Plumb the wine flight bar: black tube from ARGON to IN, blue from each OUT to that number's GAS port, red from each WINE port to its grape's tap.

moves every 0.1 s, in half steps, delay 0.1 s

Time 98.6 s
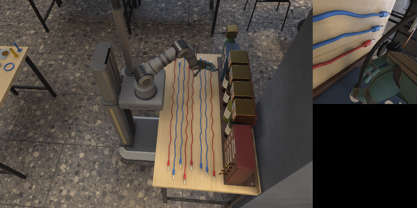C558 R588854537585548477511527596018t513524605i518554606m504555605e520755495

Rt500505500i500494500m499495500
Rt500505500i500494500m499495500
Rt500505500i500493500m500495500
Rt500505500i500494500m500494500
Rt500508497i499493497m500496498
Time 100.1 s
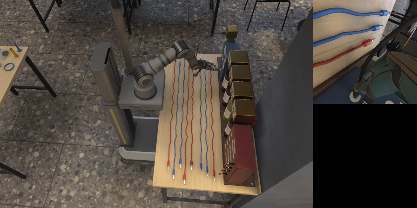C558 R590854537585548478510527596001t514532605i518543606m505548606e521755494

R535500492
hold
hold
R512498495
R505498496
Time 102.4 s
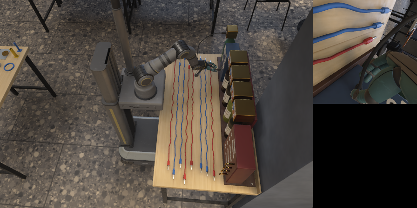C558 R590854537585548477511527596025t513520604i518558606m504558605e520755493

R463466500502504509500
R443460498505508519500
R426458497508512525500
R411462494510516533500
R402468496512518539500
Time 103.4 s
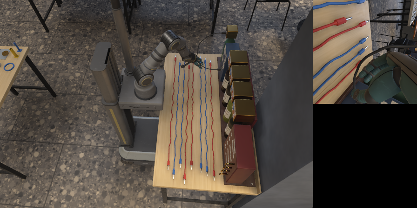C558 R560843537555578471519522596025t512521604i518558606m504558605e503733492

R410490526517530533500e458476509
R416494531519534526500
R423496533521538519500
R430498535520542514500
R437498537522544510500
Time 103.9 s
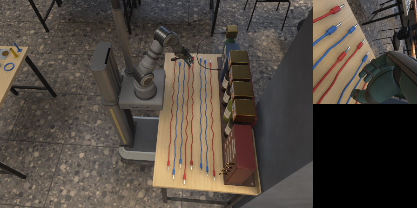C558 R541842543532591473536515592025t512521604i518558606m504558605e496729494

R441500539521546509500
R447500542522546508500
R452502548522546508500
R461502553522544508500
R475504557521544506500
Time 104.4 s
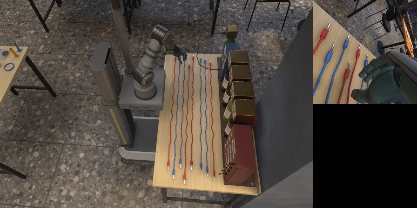C558 R530842552518596479563505578025t512521604i518558606m504558605e494730499

R488504560521544506500
R503506560521546506500
R519504560521546506500
R532506557522546505500
R544504552522544505500
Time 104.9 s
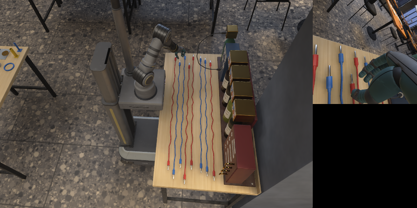C558 R529844566508599490586499552025t512521604i518558606m504558605e496736506

R551504546522544505500
R556504542522544505500
R562504537522546505500
R565506534522546508500
R574506529521544506500
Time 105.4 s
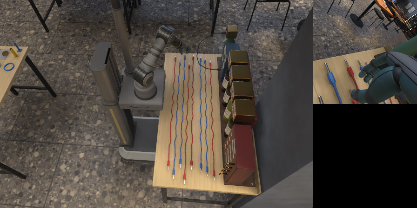C558 R539845574503600502597496525025t512521604i518558606m504558605e501744511

R583508527521542506500
R599510521519538505500
R610512512518532503500
R614516490513524502500
R611520464508516501500
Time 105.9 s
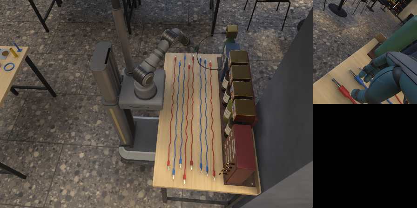C558 R557847580501599514600499498025t512521604i518558606m504558605e508755512

R592522441506510500500
R570520428
R543516433
R525512445
R510506465
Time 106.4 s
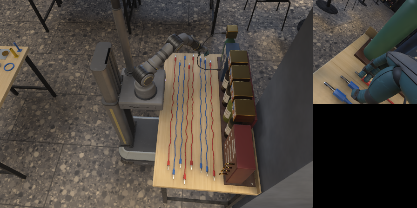C558 R572851569502599517600500492025t512521604i518558606m504558605e514756507

hold
hold
R500500497
hold
hold
R504508499
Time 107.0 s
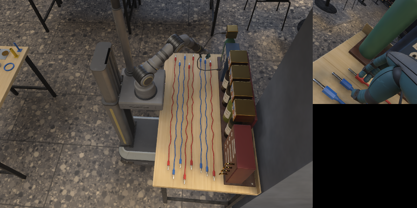C558 R573852566502599517600500492025t512521604i518558606m504558605e514756507

R510518502
R518536503500498500500
R524550506
R524564506
R522568508
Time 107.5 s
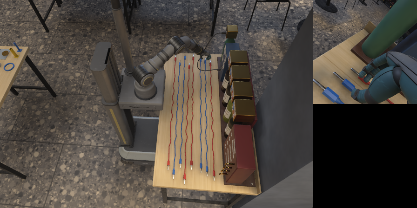C558 R576859567501599517600500493025t512521604i518558606m504558605e516763508

R515560506
R510548502
R506532500
R503520500
hold
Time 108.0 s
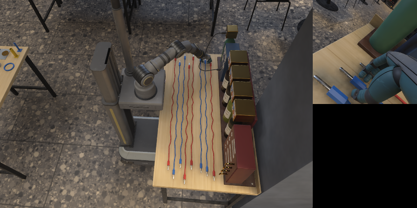C558 R579868568501599517600500493024t512521604i518558606m504557604e517772510

R500508500
hold
Rt500502501i500496500m500500502
Rt500504500i500493499m500498501
Rm500497501
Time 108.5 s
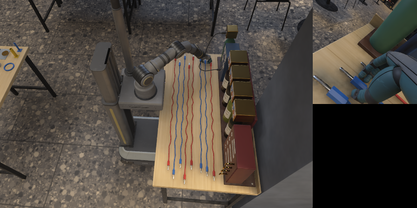C558 R579868568502599516600499493020t512522605i518553605m503556604e517772511

Rt500506500i500494500m500497501
Rm500497501
Rt500504500i500495500m500497501
Rt500499500i500500499m500496501
hold
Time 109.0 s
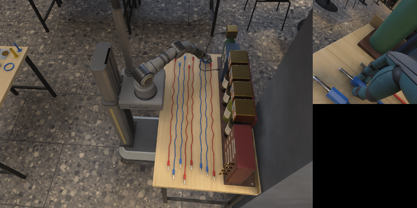C558 R579868568502599517600499493014t512524605i518550605m504552605e517772511

Rm500496501
R496508498m500496500
Ri500501500m500496500
Rm500496501
Rt501505499i500499500m500501500
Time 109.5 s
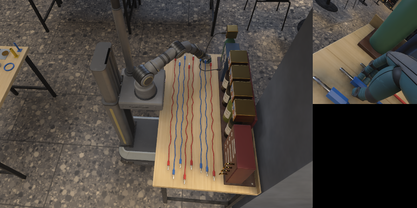C558 R579868568502599517600499493014t512523605i518551605m504548605e517772511

Rt501513496i500494498m500499499
Rt502520493i499490496m500496498
Rt502520493i499488496m500494498
hold
hold
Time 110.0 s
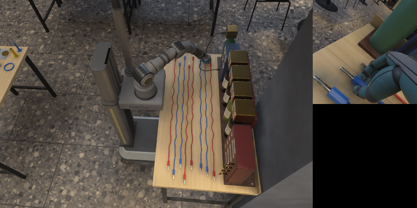C558 R579869568502599517600499493010t513527604i517550605m503549604e517773511

hold
Ri500488495
hold
hold
hold
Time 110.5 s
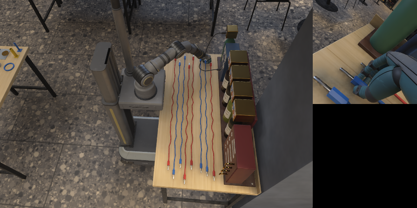C558 R579869568502599517600499493010t513527604i519549605m503549604e517773511

R496500498
R495492497
R487480498503504503500
R479470497505510503500
R462462498508520506500t501512496i499493497m500495498
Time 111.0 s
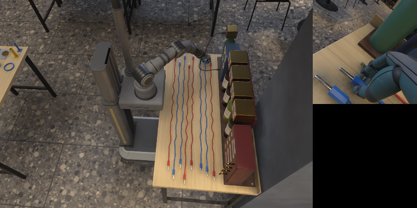C558 R577867568501598517600500491010t512527604i519549605m503549605e517770510

R445462500511530507500
R428464498513538510500
R417468497515542511500t502515495i499491497
R411468494516546513500t502517494i499490496m501494497
R410470489516548513500t502518493i499489495m501493497
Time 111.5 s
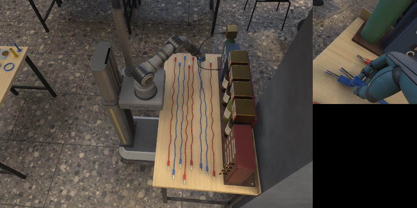C558 R562859568501596527593509465010t512527604i518549605m504549605e513759511

R412468485516548513500e469446500
R412466483516548513500i499489496
R414466476516546513500
R416464469516548513500
R421464462516548513500
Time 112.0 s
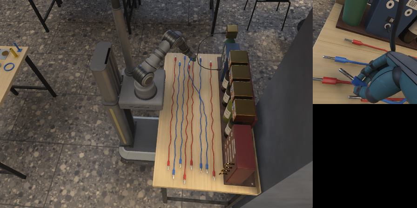C558 R546853565503593537578521441010t512527604i518549605m504550605e507748509

R427462454516548513500
R437460443516548513500
R449458433516546513500
R468456425516548513500
R485454421516548513500
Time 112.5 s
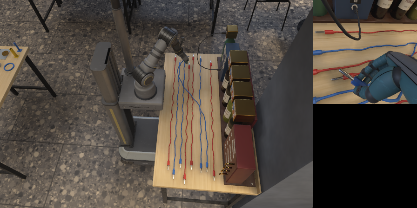C558 R534844553510588546550535421010t512527604i518549605m504550605e501737502

R507452418516548513500
R526450423516548513500t504517494m500492496
R547450432516546513500
R563452444517546511500
R577460458517546511500t503515495i499491496m500493497
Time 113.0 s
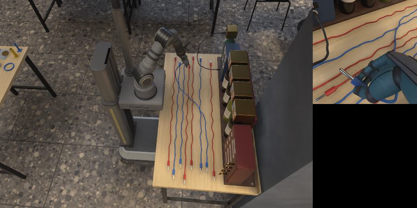C558 R540835540518584551523547415010t512527604i518549605m504549604e498729490

R592466472517546511500t502512497i499493497m500495498
R603478489515542511500
R613488501513536510500
R617500514508526506500t502514495m500494497
R616510523505518503500t503516495i500491497
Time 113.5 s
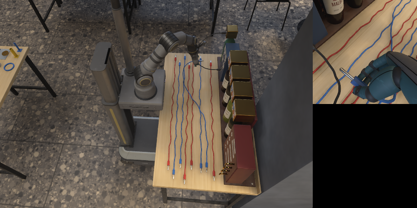C558 R561831538527581553495556417010t512527604i518549604m503549605e507734486

R606518526t503517494i499490496m500493497
R593524526t503518494i499489496e549568530
R573524525502502499500e536560530
R555522522m501493497
R538516515
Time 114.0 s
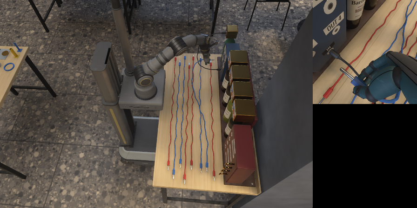C558 R578835544528580552491557418010t512527604i517549605m503549604e517747491

R525510511t502515495i500491496m501494497
R515504506t502512496i500493497
hold
Rm500495498
hold
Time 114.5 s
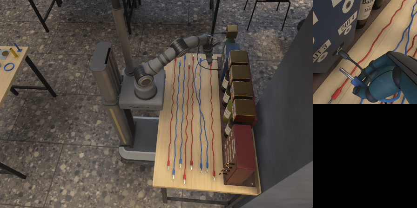C558 R582837545528580553491557418010t513526604i517549604m504549604e519751493

hold
hold
hold
R499498498
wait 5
R503500497
R510500497
R522502495500498500500
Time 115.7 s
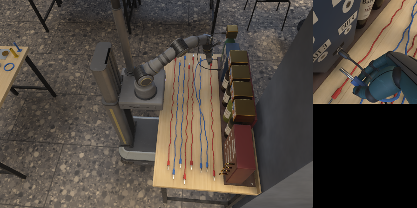C558 R582837545529580553491557418010t512527604i517549604m504549605e519751493

R532502494t501512496i500493498m500494497
R537502495502498499500
R540500495
R536500493
R532498494500500497500
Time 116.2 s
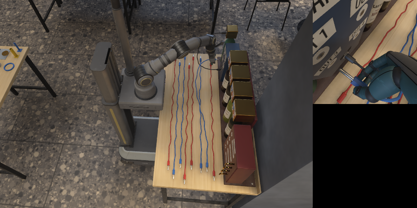C558 R588837545528580553492557418010t512526604i518549605m503549604e521756493

R528496492500502494500
R525496495501504492500
R522496495501508489500
R517496496500508487500
R515498496498508488500
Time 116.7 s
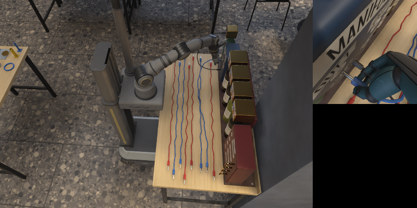C558 R594837544533578553493558419010t512526604i518549605m503549604e522758494

R515496496498506491500t502514496i499492497
Rt503516495i499490496m501493497
Rt504518494i499489496
hold
hold
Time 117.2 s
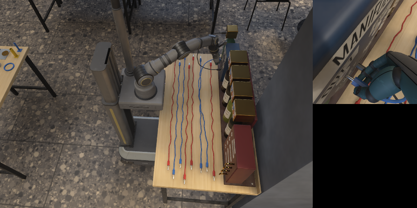C558 R595837544538577551493557418010t511527604i516549605m504549604e521758495

R500498497t502509498i500494498m500496499
R497498497t499500500i501500500m499500500
Rt500499500i500501500m500501500
Rt500499500i500502500m500502500
R497500500500502497500t500498500i500502500m501502500
R496500498501506492500t500497500i500503500m500502500
